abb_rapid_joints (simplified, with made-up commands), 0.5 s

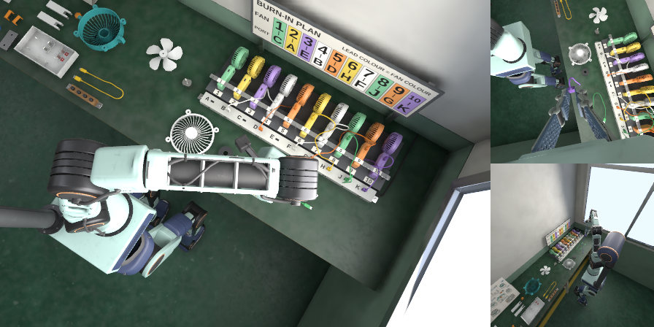R joints 40 20 -21 76 19 105 -151, 313 -304 437, 0 40 -92, 100 2 0, 15. Torso joints 372. Base. Camera 200 -396 1232, 16 12 -98, 52 -85 -1
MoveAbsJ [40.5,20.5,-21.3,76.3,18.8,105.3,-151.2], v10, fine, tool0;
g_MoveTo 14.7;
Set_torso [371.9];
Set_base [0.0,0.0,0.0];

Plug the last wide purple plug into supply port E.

g_MoveTo 0.3;
Set_base [0.0,0.2,0.0];
